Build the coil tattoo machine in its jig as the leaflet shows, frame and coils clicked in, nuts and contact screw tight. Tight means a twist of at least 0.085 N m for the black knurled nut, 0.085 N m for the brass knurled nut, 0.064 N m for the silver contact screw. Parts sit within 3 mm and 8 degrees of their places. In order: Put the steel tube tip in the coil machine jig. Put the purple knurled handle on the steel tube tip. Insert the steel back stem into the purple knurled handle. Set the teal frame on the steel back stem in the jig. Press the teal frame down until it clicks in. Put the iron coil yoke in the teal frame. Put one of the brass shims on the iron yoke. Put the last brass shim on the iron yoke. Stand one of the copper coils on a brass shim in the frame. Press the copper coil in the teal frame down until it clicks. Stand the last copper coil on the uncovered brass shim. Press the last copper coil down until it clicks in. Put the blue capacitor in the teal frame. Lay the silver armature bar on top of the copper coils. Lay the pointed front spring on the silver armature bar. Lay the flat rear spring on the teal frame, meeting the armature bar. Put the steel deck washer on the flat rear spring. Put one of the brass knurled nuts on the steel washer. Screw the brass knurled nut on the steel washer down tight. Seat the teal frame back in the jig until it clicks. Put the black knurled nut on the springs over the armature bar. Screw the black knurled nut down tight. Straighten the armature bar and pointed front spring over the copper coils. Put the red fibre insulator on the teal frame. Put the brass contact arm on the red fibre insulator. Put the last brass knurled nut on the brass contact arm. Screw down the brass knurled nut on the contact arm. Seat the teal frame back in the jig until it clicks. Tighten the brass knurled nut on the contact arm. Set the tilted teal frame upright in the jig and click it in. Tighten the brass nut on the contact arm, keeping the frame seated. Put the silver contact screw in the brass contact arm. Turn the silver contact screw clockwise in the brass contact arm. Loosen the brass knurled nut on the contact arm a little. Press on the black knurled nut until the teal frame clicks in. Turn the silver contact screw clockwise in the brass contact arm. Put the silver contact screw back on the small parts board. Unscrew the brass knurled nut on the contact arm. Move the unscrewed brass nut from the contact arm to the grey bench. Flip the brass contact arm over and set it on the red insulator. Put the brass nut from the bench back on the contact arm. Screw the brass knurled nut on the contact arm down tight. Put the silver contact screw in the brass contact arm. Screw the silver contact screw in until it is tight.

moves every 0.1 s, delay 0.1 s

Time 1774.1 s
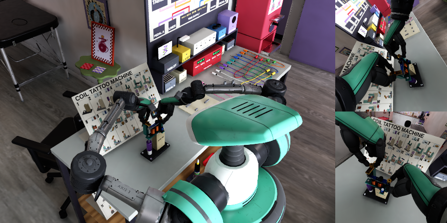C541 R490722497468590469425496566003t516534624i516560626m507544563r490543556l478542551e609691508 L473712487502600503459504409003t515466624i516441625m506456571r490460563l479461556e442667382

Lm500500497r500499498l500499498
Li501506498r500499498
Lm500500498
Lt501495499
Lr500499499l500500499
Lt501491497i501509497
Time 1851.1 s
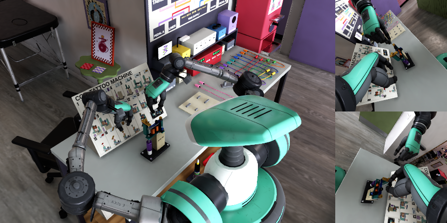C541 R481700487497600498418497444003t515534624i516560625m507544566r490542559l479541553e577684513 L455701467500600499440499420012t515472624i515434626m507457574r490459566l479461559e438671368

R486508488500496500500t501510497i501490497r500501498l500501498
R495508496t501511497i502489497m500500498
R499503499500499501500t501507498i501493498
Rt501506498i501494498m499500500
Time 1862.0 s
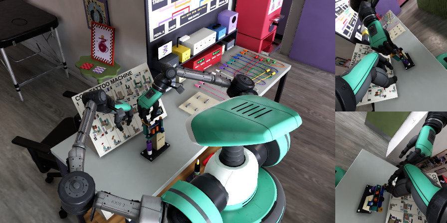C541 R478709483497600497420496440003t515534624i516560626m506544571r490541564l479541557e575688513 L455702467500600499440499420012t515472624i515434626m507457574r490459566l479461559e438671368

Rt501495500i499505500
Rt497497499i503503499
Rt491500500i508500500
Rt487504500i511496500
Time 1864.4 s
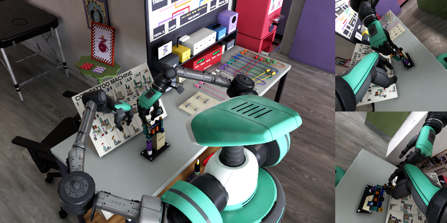C541 R478709483497600497420496440010t512529624i519564626m506544572r490541564l479541557e575688513 L455702467500600499440499420012t515472624i515434626m507457574r490459566l479461559e438671368

Rt493507500i507493500
Rt500508499i501493499
Rt506509499i496491498
Rt507509499i495491498
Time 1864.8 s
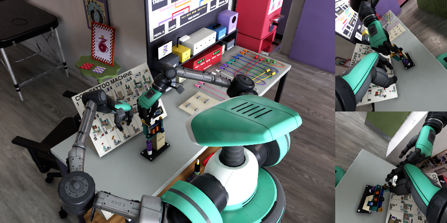C541 R478709483497600497420496440000t503538624i527556625m506544572r490541564l479541557e575688513 L455702467500600499440499420012t515472624i515434626m507457574r490459566l479461559e438671368

Rt507504500i496495499
Rt507504500
Rt508504499i497496498
Rt508505499i496495498
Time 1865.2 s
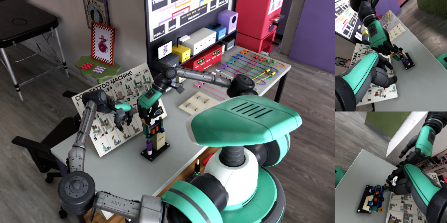C541 R478709483497600497420496440000t506537625i524556626m506544572r490541564l479541557e575688513 L455702467500600499440499420012t515472624i515434626m507457574r490459566l479461559e438671368

Rt509505498i496495497
Rt509506498i495494497
Rt509507497
Ri497493498
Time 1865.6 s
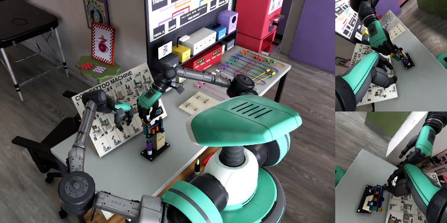C541 R477709483497600497420496440002t511534625i518559626m506544572r490541564l479541557e575688513 L455702467500600499440499420012t515472624i515434626m507457574r490459566l479461559e438671368

Rt506508497
Rt503498500i499502500
Rt502495500i499505500
Rt501495500
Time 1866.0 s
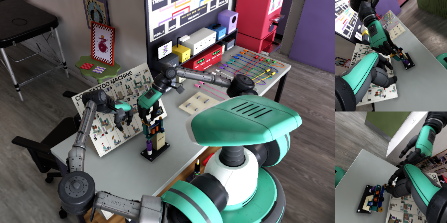C541 R478709483497600497420496440006t516532624i515561626m506544572r490541564l479541557e575688513 L455702467500600499440499420012t515472624i515434626m507457574r490459566l479461559e438671368

Rt496497500i504503500
Rt490501500i509499500
Rt487505500i512495500
Rt490508500i509494500
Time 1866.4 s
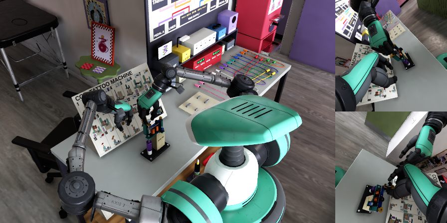C541 R478709483497600497420496440009t509530624i522563626m506544572r490541564l479541557e575688513 L455702467500600499440499420012t515472624i515434626m507457574r490459566l479461559e438671368

Rt497508500i503493499
Rt504509499i498492498
Rt507509499i495491498
Rt508505500i496494499
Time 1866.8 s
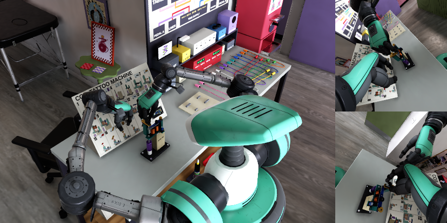C541 R478709483497600497420496440000t504538624i526555625m506544572r490541564l479541557e575688513 L455702467500600499440499420012t515472624i515434626m507457574r490459566l479461559e438671368

Rt507504500i496496499
hold
Rt507504498i496495497
Rt508505498i496495497
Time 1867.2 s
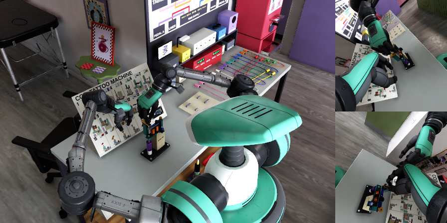C541 R478709483497600497420496440000t506537625i523556626m506544572r490541564l479541557e575688513 L455702467500600499440499420012t515472624i515434626m507457574r490459566l479461559e438671368

Rt509506497i495495497
Rt509507498i496494498
Rt509507498i497493498
hold
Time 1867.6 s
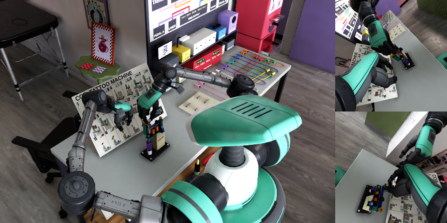C541 R478709483497600497420496440003t512534625i517559626m506544572r490541564l479541557e575688513 L455702467500600499440499420012t515472624i515434626m507457574r490459566l479461559e438671368

Rt503499500i499501500
Rt501496500i499504500
Rt501495500i499505500
Rt498497500i502503500
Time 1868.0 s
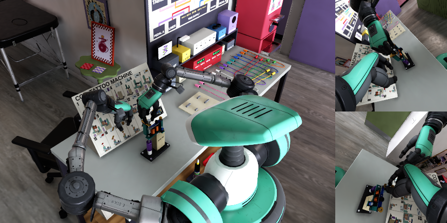C541 R477709483497600497420496440007t515531625i515562626m506544572r490541564l479541557e575688513 L455702467500600499440499420012t515472624i515434626m507457574r490459566l479461559e438671368

Rt492500500i507501500
Rt488504500i511497500
Rt488506500i511494500
Rt494507499i505493499
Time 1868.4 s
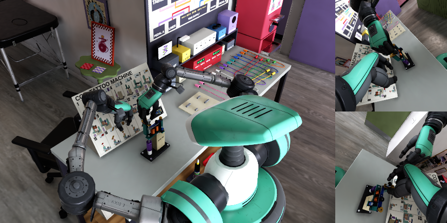C541 R478709483497600497420496440007t506531625i524562626m506544572r490541564l479541557e575688513 L455702467500600499440499420012t515472624i515434626m507457574r490459566l479461559e438671368

Rt501508499i499492499
Rt507509499i496491498
Rt507508499i495492498
Rt507504500i496495499
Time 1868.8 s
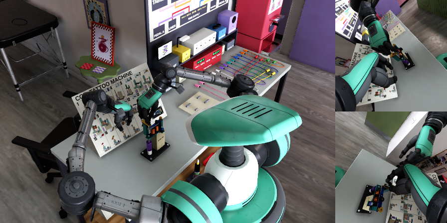C541 R478709483497600497420496440000t505539624i525555626m506544572r490541564l479541557e575688513 L455702467500600499440499420012t515472624i515434626m507457574r490459566l479461559e438671368

Rt508504499i497496498
Ri497496498
Rt508505498i496495497
Rt509505498i496495497
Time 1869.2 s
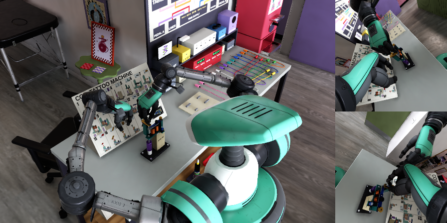C541 R477709483497600497420496440000t507537625i523557626m506544572r490541564l479541557e575688513 L455702467500600499440499420012t515472624i515434626m507457574r490459566l479461559e438671368

Rt509506498i496494498
Rt508507498i496493498
Rt507508498
Rt506508497
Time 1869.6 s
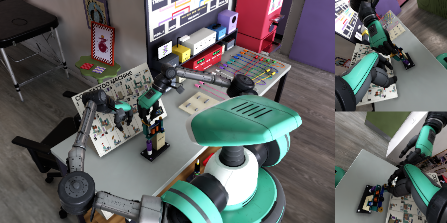C541 R478709483497600497420496440003t513534625i516560626m506544572r490541564l479541557e575688513 L455702467500600499440499420012t515472624i515434626m507457574r490459566l479461559e438671368

Rt503498500i499502500
Rt502495500i499505500
Rt500496500i500505500
Rt495498500i505503500
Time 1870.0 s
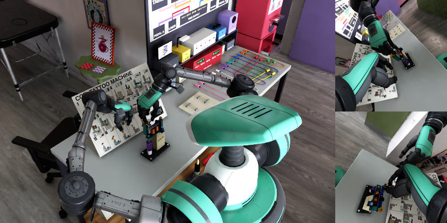C541 R478709483497600497420496440008t516531625i515562626m506544572r490541564l479541557e575688513 L455702467500600499440499420012t515472624i515434626m507457574r490459566l479461559e438671368

Rt489502500i510499500
R500500500t487505500i512495500
Rt491507499i508493499
Rt499508499i502493499
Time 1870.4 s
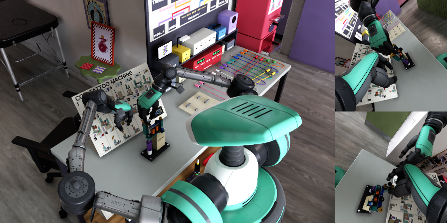C541 R478709483497600497420496440005t504532625i527561626m506544572r490541564l479541557e575688513 L455702467500600499440499420012t515472624i515434626m507457574r490459566l479461559e438671368

Rt505509499i497491498
Rt508509499i495491498
Rt507505500i496495499
Rt507504500
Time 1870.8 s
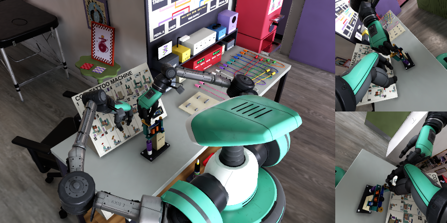C541 R477709483497600497420496440000t505539624i525555626m506544572r490541564l479541557e575688513 L455702467500600499440499420012t515472624i515434626m507457574r490459566l479461559e438671368

Rt507504499i496496498
Rt508504499i496495498
Rt509505498i496495497
Rt509506498i496494497
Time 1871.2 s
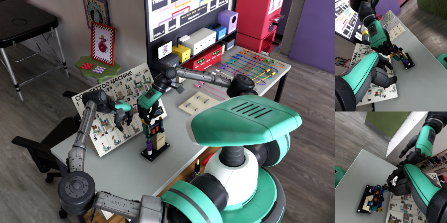C541 R477709483497600497420496440000t507536625i522557626m506544572r490541564l479541557e575688513 L455702467500600499440499420012t515472624i515434626m507457574r490459566l479461559e438671368

Rt509507497i496494497
Ri496493498
Rt507508498
Rt503499500i498501500
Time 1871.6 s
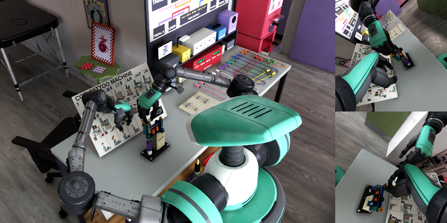C541 R477709483497600497420496440003t514534624i516560626m506544572r490541564l479541557e575688513 L455702467500600499440499420012t515472624i515434626m507457574r490459566l479461559e438671368

Rt502496500i499504500
Rt501495500i499505500
Rt497497500i503503500
Rt491500500i508500500
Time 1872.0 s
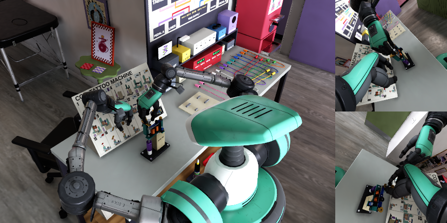C541 R477709483497600497420496440010t515529625i516564626m506544572r490541564l479541557e575688513 L455702467500600499440499420012t515472624i515434626m507457574r490459566l479461559e438671368

Rt487505500i511496500
Rt488507500i510494500
Rt496507499i505494499
Rt503508499i499492498
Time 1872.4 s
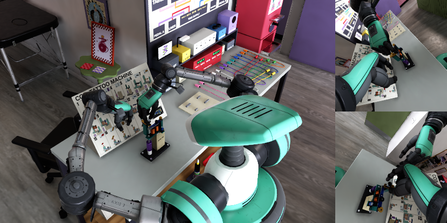C541 R477709483497600497420496440003t502534625i528559626m506544572r490541564l479541557e575688513 L455702467500600499440499420012t515472624i515434626m507457574r490459566l479461559e438671368

Rt507509499i495491498
Rt508505500
Ri496495499
Ri497496498
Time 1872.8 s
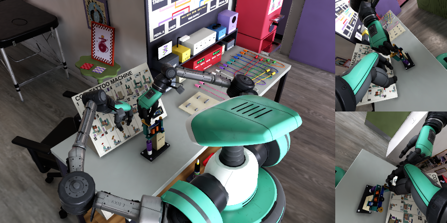C541 R478709483497600497420496440000t505538624i525555626m506544572r490541564l479541557e575688513 L455702467500600499440499420012t515472624i515434626m507457574r490459566l479461559e438671368

Rt507504499i496496498
Rt508505498i496495497
Rt509505498i496495498
Rt509506498i496494498
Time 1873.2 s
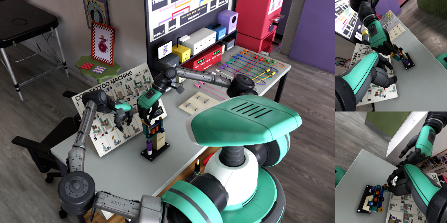C541 R477709483497600497420496440000t508536625i521558626m506544572r490541564l479541557e575688513 L455702467500600499440499420012t515472624i515434626m507457574r490459566l479461559e438671368

Rt508507498i496493498
Rt508508497
Rt504500500i498501500
Rt503497500i500503500
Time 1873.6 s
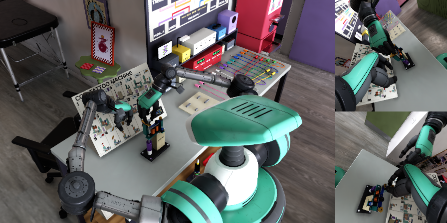C541 R477709483497600497420496440004t515533625i515560626m506544572r490541564l479541557e575688513 L455702467500600499440499420012t515472624i515434626m507457574r490459566l479461559e438671368

Rt501495500i499505500
Rt499496499i501504499
Rt493499500i506502500
Rt488503500i510498500
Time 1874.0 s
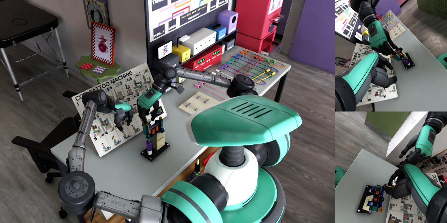C541 R477709483497600497420496440010t515529624i516564626m506544572r490541564l479541557e575688513 L455702467500600499440499420012t515472624i515434626m507457574r490459566l479461559e438671368

Rt487506500i511494500
Rt493507500i507493500
Rt500508500i501493499
Rt506509499i496491498
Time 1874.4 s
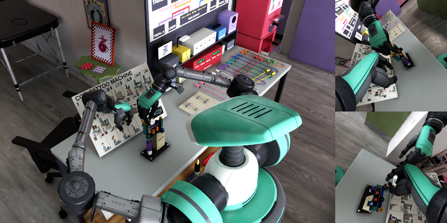C541 R477709483497600497420496440000t502536625i528557626m506544572r490541564l479541557e575688513 L455702467500600499440499420012t515472624i515434626m507457574r490459566l479461559e438671368

Rt508509499i495491498
Rt507504500i496495499
Rt507504499
Rt508504499i497496498
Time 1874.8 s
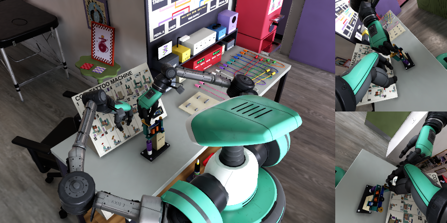C541 R478709483497600497420496440000t505538625i524556626m506544572r490541564l479541557e575688513 L455702467500600499440499420012t515472624i515434626m507457574r490459566l479461559e438671368

Rt508505498i496495497
Rt509505498i496495497
Rt509506498i496494498
Rt508507498i496493498
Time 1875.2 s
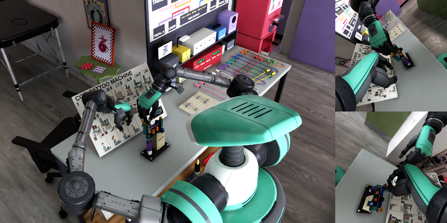C541 R477709483497600497420496440001t509535625i520558626m506544572r490541564l479541557e575688513 L455702467500600499440499420012t515472624i515434626m507457574r490459566l479461559e438671368

Rt508508498
hold
Rt503498499i499502499
Rt502495499i499505499
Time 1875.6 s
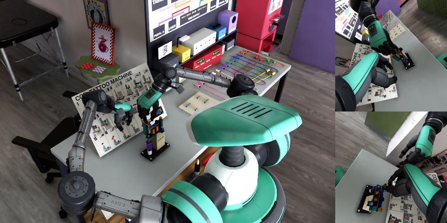C541 R477709483497600497420496440003t515534625i516560626m506544572r490541564l479541557e575688513 L455702467500600499440499420012t515472624i515434626m507457574r490459566l479461559e438671368

Rt500496500
Rt495497500i503503500
Rt490501500i509499500
Rt487505500i512496501
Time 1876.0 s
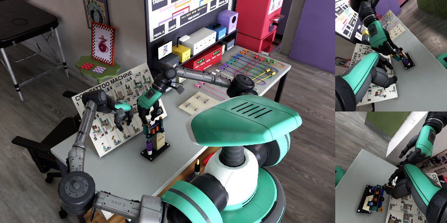C541 R477709483497600497420496440010t511529624i519564625m506544572r490541564l479541557e575688513 L455702467500600499440499420012t515472624i515434626m507457574r490459566l479461559e438671368

Rt490507500i509494500
Rt497508500i503493500
Rt504509499i497491498
Rt507509499i495491498
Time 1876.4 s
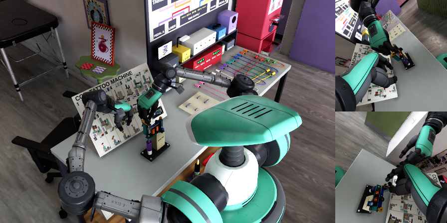C541 R477709483497600497420496440000t503537625i528557626m506544572r490541564l479541557e575688513 L455702467500600499440499420012t515472624i515434626m507457574r490459566l479461559e438671368

Rt508505499i496494498
hold
Rt508504499i497496498
Rt508504499i496495498
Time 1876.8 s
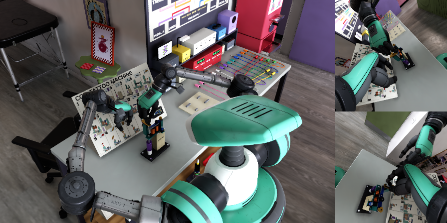C541 R477709483497600497420496440000t506538624i525556626m506544572r490541564l479541557e575688513 L455702467500600499440499420012t515472624i515434626m507457574r490459566l479461559e438671368

Rt508505499i495495498
Rt508505498i495495498
Rt509507498
Ri497493497
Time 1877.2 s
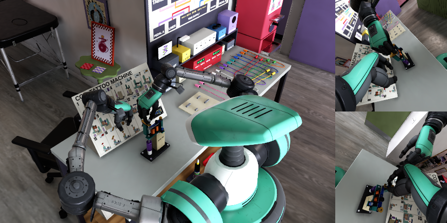C541 R477709483497600497420496440002t510534625i519559626m506544572r490541564l479541557e575688513 L455702467500600499440499420012t515472624i515434626m507457574r490459566l479461559e438671368

Rt507508497
Rt504499500i498501500
Rt503496500i499504500
Rt501496500i499505500
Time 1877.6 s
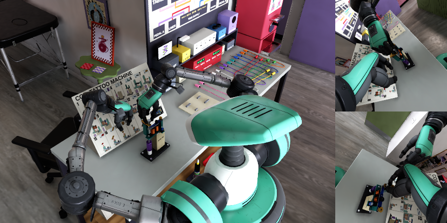C541 R477709483497600497420496440006t516532625i515561626m506544572r490541564l479541557e575688513 L455702467500600499440499420012t515472624i515434626m507457574r490459566l479461559e438671368

Rt498497500i502504500
Rt492500500i507501500
Rt488503500i511497500
Rt488506500i511494500
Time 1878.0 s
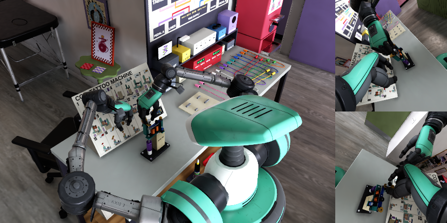C541 R477709483497600497420496440009t511530625i520564626m506544572r490541564l479541557e575688513 L455702467500600499440499420012t515472624i515434626m507457574r490459566l479461559e438671368

Rt494507499i506493499
Rt501508499i499492499
Rt506509499i495491498
Rt507508499i495492498
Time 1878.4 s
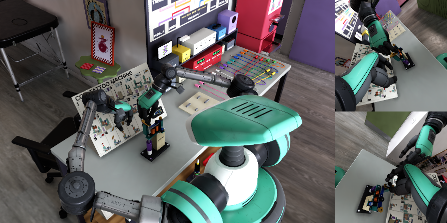C541 R477709483497600497420496440000t504538624i526555625m506544572r490541564l479541557e575688513 L455702467500600499440499420012t515472624i515434626m507457574r490459566l479461559e438671368

Rt507504500i497495499
Rt507504499i497496498
Rt508504499i496496498
Rt508504498
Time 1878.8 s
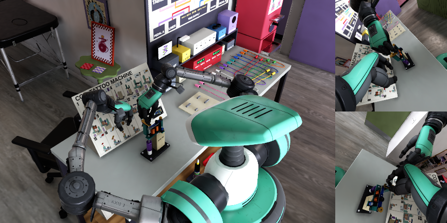C541 R477709483497600497420496440000t506537624i523557626m506544572r490541564l479541557e575688513 L455702467500600499440499420012t515472624i515434626m507457574r490459566l479461559e438671368

Rt509505498i496495498
Rt509506498i496494498
Rt509507498i496493498
hold
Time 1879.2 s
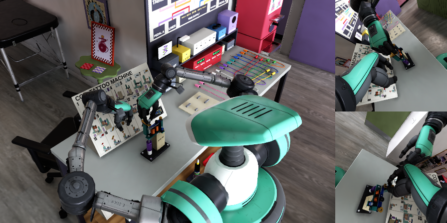C541 R477709483497600497420496440002t511534624i519559626m506544572r490541564l479541557e575688513 L455702467500600499440499420012t515472624i515434626m507457574r490459566l479461559e438671368

hold
Rt502498500i499503500
Rt502495500i499505500
Rt500496499i500505499
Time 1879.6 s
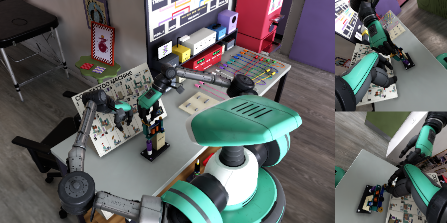C541 R477709483497600497420496440005t515532625i516561626m506544572r490541564l479541557e575688513 L455702467500600499440499420012t515472624i515434626m507457574r490459566l479461559e438671368

Rt494498500i504502500
Rt489502500i509498500
Rt487505500i511495500
Rt492507500i508494500
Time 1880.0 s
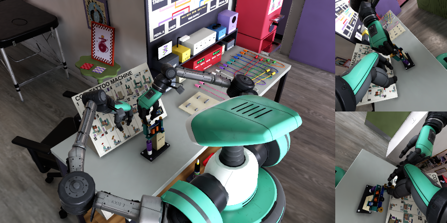C541 R477709483497600497420496440008t508530625i522563626m506544572r490541564l479541557e575688513 L455702467500600499440499420012t515472624i515434626m507457574r490459566l479461559e438671368

Rt498507500i502493499
Rt505509499i497492498
Rt507509499i495491498
Rt507505500i496495499
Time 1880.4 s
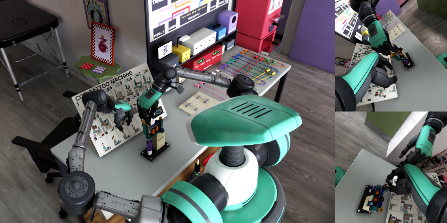C541 R477709483497600497420496440000t504539624i526555625m506544572r490541564l479541557e575688513 L455702467500600499440499420012t515472624i515434626m507457574r490459566l479461559e438671368

Rt507504499
R500500500t508504499i497495498
Rt508504498i496495497
Rt509505498i496495497
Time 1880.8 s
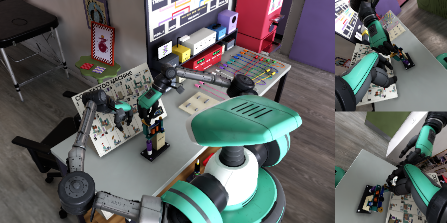C541 R477709483497600497420496440000t507537625i523557626m506544572r490541564l479541557e575688513 L455702467500600499440499420012t515472624i515434626m507457574r490459566l479461559e438671368

Rt509506498i496494497
Rt508507498i496494498
Rt508508498
hold
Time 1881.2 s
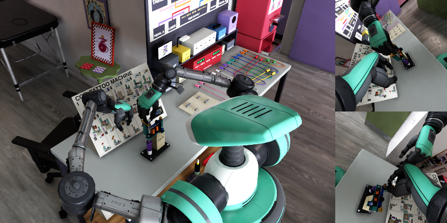C541 R477709483497600497420496440003t512534625i517559626m506544572r490541564l479541557e575688513 L455702467500600499440499420012t515472624i515434626m507457574r490459566l479461559e438671368

Rt503499500i498501500
Rt502496500i499504500
Rt501495500i499505500
Rt497497500i503503500
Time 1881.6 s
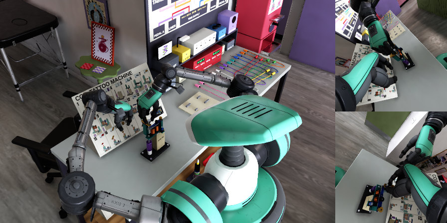C541 R477709483497600497420496440007t516531625i515562626m506544572r490541564l479541557e575688513 L455702467500600499440499420012t515472624i515434626m507457574r490459566l479461559e438671368

Rt491500500i508500500
Rt487504500i511496500
Rt489506499i510494499
Rt496507499i505493499
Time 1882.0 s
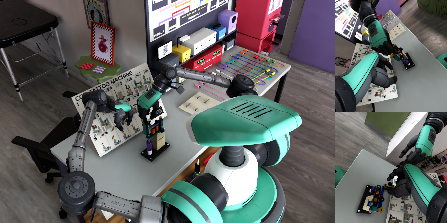C541 R477709483497600497420496440007t505531625i525562626m506544572r490541564l479541557e575688513 L455702467500600499440499420012t515472624i515434626m507457574r490459566l479461559e438671368

Rt503509499i499492499
Rt507509499i495491498
Rt508506500
Ri496496499
